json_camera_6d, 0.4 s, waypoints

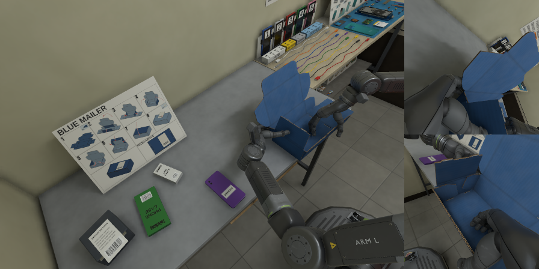R 495 -5 886, 13 91 40, -90 -6 43, 70, tips 15 4 124, 21 89 125, 4 89 125, -12 90 121, -27 90 109. L 294 -25 870, 92 -28 28, 37 35 -86, 89, tips 15 4 124, 21 -99 125, 4 -99 125, -13 -100 121, -27 -100 105. Base. Camera 1575, -14 -63 -76
{"right": {"position": [0.495, -0.005, 0.886], "rotation": [-0.412, 0.421, -0.808, -0.902, -0.061, 0.428], "gripper": 0.070, "thumb": [0.015, 0.004, 0.124], "index": [0.021, 0.089, 0.125], "middle": [0.004, 0.089, 0.125], "ring": [-0.012, 0.090, 0.121], "little": [-0.027, 0.090, 0.109]}, "left": {"position": [0.294, -0.025, 0.870], "rotation": [-0.146, -0.895, -0.422, 0.371, 0.346, -0.862], "gripper": 0.089, "thumb": [0.015, 0.004, 0.124], "index": [0.021, -0.099, 0.125], "middle": [0.004, -0.099, 0.125], "ring": [-0.013, -0.100, 0.121], "little": [-0.027, -0.100, 0.105]}, "base": [0.000, 0.000, 0.000]}

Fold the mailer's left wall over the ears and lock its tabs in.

{"right": {"position": [0.502, 0.007, 0.892], "rotation": [-0.428, 0.401, -0.810, -0.888, -0.019, 0.460], "gripper": 0.069, "thumb": [0.015, 0.005, 0.125], "index": [0.021, 0.089, 0.125], "middle": [0.004, 0.088, 0.125], "ring": [-0.017, 0.095, 0.123], "little": [-0.027, 0.092, 0.109]}, "left": {"position": [0.321, -0.022, 0.856], "rotation": [-0.115, -0.860, -0.497, 0.387, 0.422, -0.820], "gripper": 0.089, "thumb": [0.013, 0.005, 0.124], "index": [0.021, -0.099, 0.125], "middle": [0.004, -0.099, 0.125], "ring": [-0.013, -0.099, 0.121], "little": [-0.028, -0.099, 0.106]}, "base": [0.000, 0.000, 0.000]}
